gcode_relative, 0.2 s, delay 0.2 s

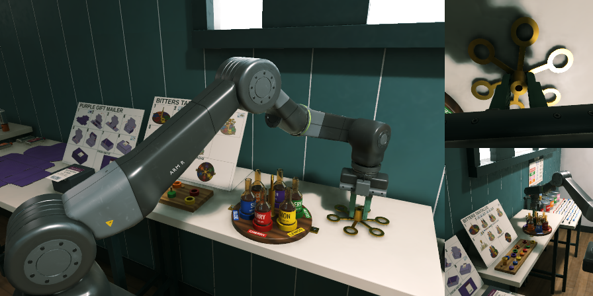R 656 -399 26, 0 0 -100, 7 -100 0, 22. Base. Camera -147 -441 494, 81 47 -35, 49 -87 -2

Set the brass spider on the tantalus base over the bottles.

G91 G1 X-12.7 Y17.7 Z43.3 A0.2 B0.0 C1.3 S0.0
